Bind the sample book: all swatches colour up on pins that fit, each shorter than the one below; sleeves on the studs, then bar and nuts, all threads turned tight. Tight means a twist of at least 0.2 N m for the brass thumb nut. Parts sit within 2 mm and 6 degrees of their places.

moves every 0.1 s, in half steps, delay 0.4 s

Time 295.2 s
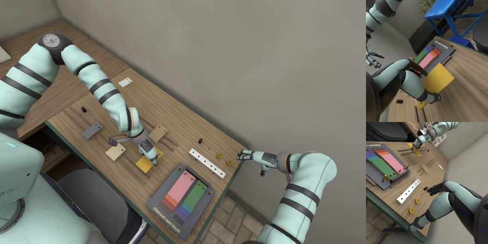C558 R580644295500600500421500561080t513490603i518589604m503590605e553612229 L489662302500600499421501562035t512495605i513431605m506463553e419587358

L571504456
L552516468
L528528484e527528472
L507536497
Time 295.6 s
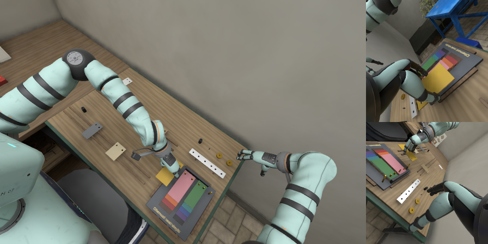C558 R580644295500600500421500561080t513490603i518589604m503590605e553612229 L509661290500600499421501562035t512495605i513431605m506463553e436592347

L498534501
L496528501
L496516500
hold
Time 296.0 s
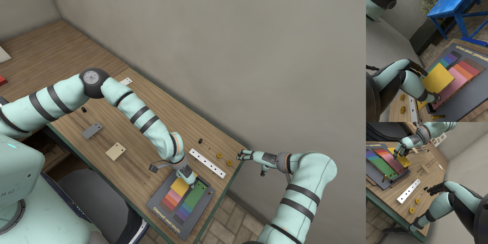C558 R580644295500600500421500561080t513490603i518589604m503590605e553612229 L521664283500600499421501562035t512495605i513431605m506463553e446598338

hold
hold
hold
hold
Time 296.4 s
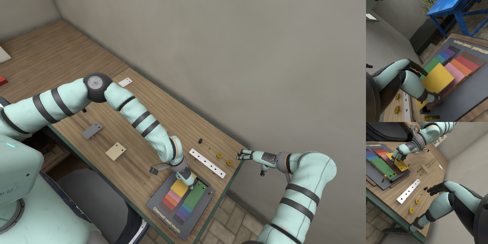C558 R580644295500600500421500561080t513490603i518589604m503590605e553612229 L521671283501600499421502561035t512495605i513431605m506463553e447601337

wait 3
L496496500
hold
hold
L497500499503500501500
L497504499
L497504497
L497504499
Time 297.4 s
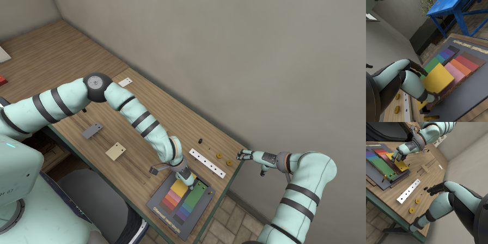C558 R580644295500600500421500561080t513490603i518589604m503590605e553612229 L521671283501600499421502561035t512495605i513431605m506463553e446601338

L496506500
L496506500
hold
L497498499
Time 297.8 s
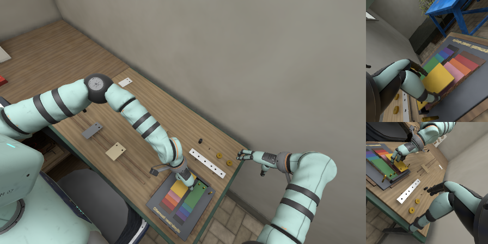C558 R580644295500600500421500561080t513490603i518589604m503590605e553612229 L521672283501600500421500562035t512495605i513431605m506463553e447602337

hold
hold
hold
L497506499496498501500
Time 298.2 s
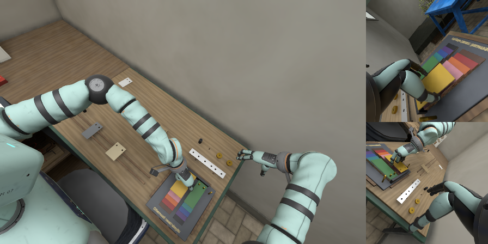C558 R580644295500600500421500561080t513490603i518589604m503590605e553612229 L521674283501600500421500562035t512495605i513431605m506463553e447603337

L498512501493498503500t501488499i501511499m500499499
L496508501t500496500i500504500m500499500
Lt500501500i500499500m500501500
Lt500501500i500499500m500501501
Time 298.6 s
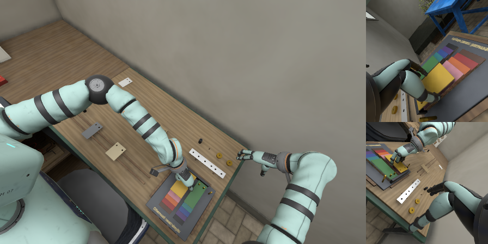C558 R580644295500600500421500561080t513490603i518589604m503590605e553612229 L521674283500600500421501561035t512495605i513431605m506463553e447603337

Lt500502500i500498500
Lt500502500i500498500
Lt500503500i500497500
Lt500502500i500497500m500500501
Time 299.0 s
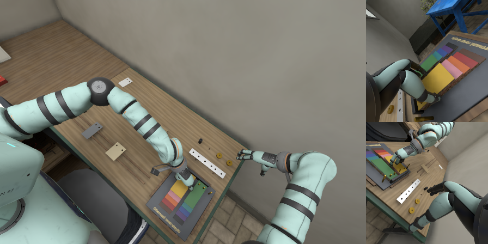C558 R580644295500600500421500561080t513490603i518589604m503590605e553612229 L521676283499600497421501561037t512496605i513430605m506463553e447606337

Lt501500500i500496500m500500504
Lt500498500m500500505
Lm500500505
Lt500499500m500500505
hold
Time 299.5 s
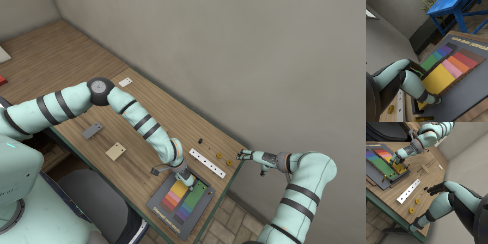C558 R580644295500600500421500561080t513490603i518589604m503590605e553612229 L521676283499600497421501561042t512499605i512426605m506463554e447606337

hold
L497482499
L494466500
L481458507
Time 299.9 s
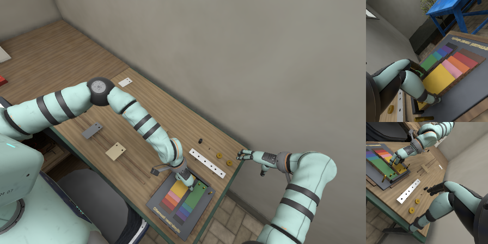C558 R580644295500600500421500561080t513490603i518589604m503590605e553612229 L521676283499600497421501561041t512497604i512424605m506464560e447606337

L464460517
L435476532e459462542
L411492547t500498500i500503500m500500501
L402500552
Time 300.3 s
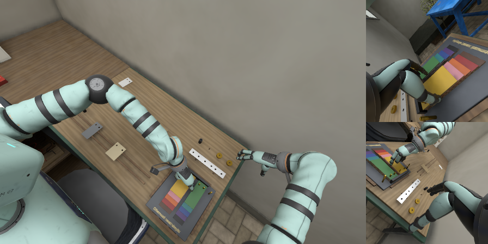C558 R580644295500600500421500561080t513490603i518589604m503590605e553612229 L521671283499600497421501561041t512497604i512424605m506464562e446604338

L401502553t501493500i501508500m500500499
L400502551503502501500t500497500i500502500m499500500
L400502551t500495500i500506500
L400502551t500501500i500498500m500500501e410488545
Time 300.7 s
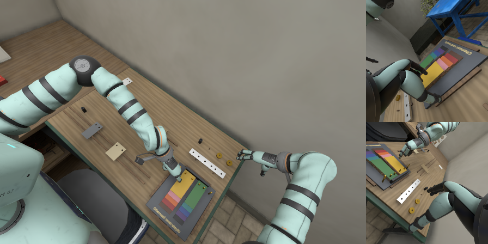C558 R580644295500600500421500561080t513490603i518589604m503590605e553612229 L506668291500600497421502561040t512497604i513425605m506464562e437595347

L400502551t500501500
L400502551i500497500
L400502551501500502500
L400504551
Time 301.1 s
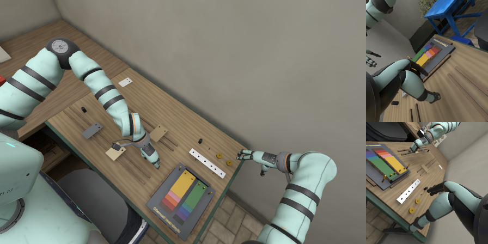C558 R580644295500600500421500561080t513490603i518589604m503590605e553612229 L485668303501600498421502561032t513492604i513431605m505464562e420591359

L399504549
L400502551
L402502550500502500500
L402504550e379508473
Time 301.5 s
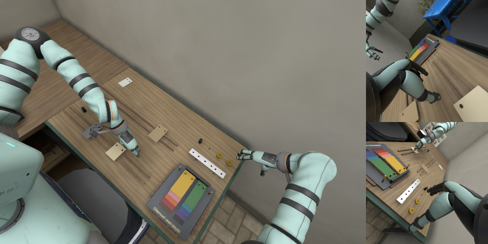C558 R580644295500600500421500561080t513490603i518589604m503590605e553612229 L464669315501600498421502561035t513493605i513428605m505464562e396590366

L401504553501500502500e385506460
L402502552
L404502550
L415502545503502501500
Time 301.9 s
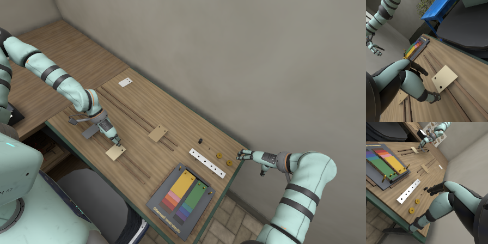C558 R580644295500600500421500561080t513490603i518589604m503590605e553612229 L443669326502600498421503561035t513493605i513428605m505464562e368591366

L431506537
L456514524
L477520513
L491514504
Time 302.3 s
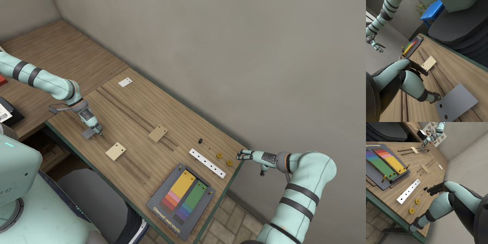C558 R580644295500600500421500561080t513490603i518589604m503590605e553612229 L422670337502600498421502561035t513493605i513428605m505464562e343592355

hold
hold
hold
hold
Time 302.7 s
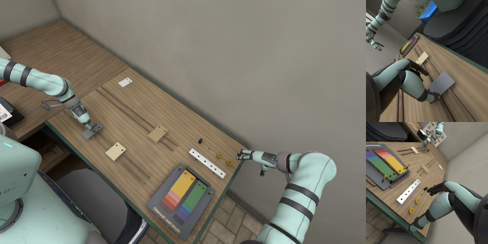C558 R580644295500600500421500561080t513490603i518589604m503590605e553612229 L414674342502600499421502562035t513493605i513428605m505464562e335593349

hold
hold
hold
L499498498
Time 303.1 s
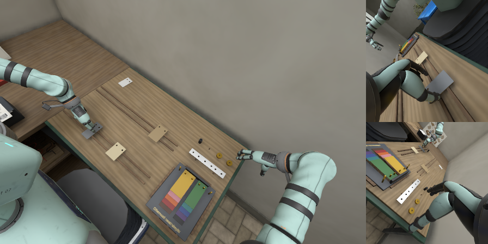C558 R580644295500600500421500561080t513490603i518589604m503590605e553612229 L414674342501600499421501562035t513493605i513428605m505464562e335593349

L501498497
hold
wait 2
L499508498
L500518496500498500500
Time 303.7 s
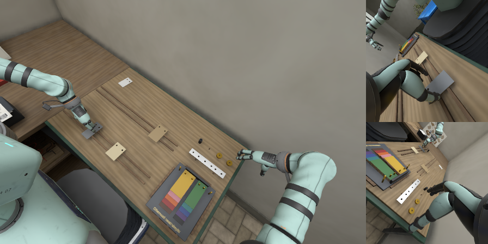C558 R580644295500600500421500561080t513490603i518589604m503590605e553612229 L414674342501600499421501562035t513493605i513428605m505464562e335593349

L500520496
L501520497
L499520498
L499516498
L499508498
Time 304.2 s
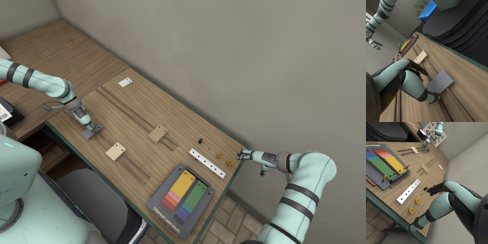C558 R580644295500600500421500561080t513490603i518589604m503590605e553612229 L414676342501600499421501561035t513493605i513428605m505464562e337594350

hold
hold
Lt500497500i500503500
Lt500492500i500508500
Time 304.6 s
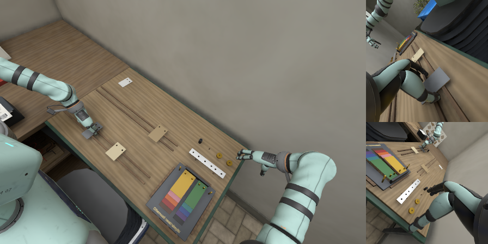C558 R580644295500600500421500561080t513490603i518589604m503590605e553612229 L415681341501600499421501561035t513493605i513428605m505464562e339595353

Lt500488500i500512500
Lt500489500i500511500
Lt500497500i500503500m500500499
Lt501492499i501509499m500500498
Lt501486497i502514497m500500497
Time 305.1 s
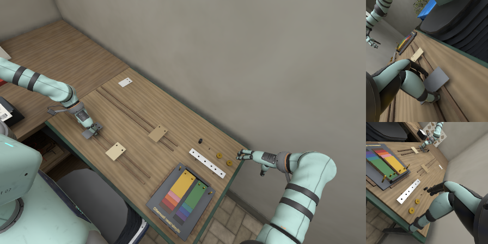C558 R580644295500600500421500561080t513490603i518589604m503590605e553612229 L415682341501600499421501561032t513491605i513431605m505464562e339595353

L497496499
L497490499t501483497i502517497m500500497
L499482498
L501466497i501516497m500500497
L504452494
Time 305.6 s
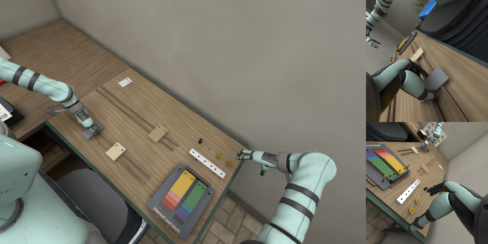C558 R580644295500600500421500561080t513490603i518589604m503590605e553612229 L415681341501600499421501561025t513487605i513436606m506463560e339595353

L524442484
L549442472m500500497
L573460457e560490543
L589480449e595490559
